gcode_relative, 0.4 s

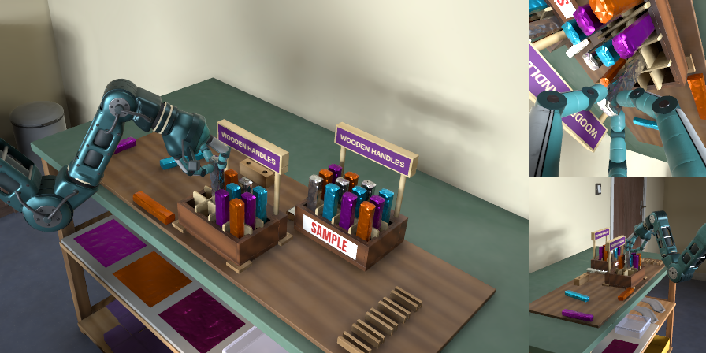R 609 6 199, 47 26 -84, -79 55 -27, 19, tips 0 -23 152, 7 4 150, -20 11 152. Base. Camera 436 -1001 834, 23 80 -55, 96 -26 2

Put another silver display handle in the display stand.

G91 G1 X3.7 Y1.8 Z-6.6 A-1.0 B1.8 C0.0 S3.6
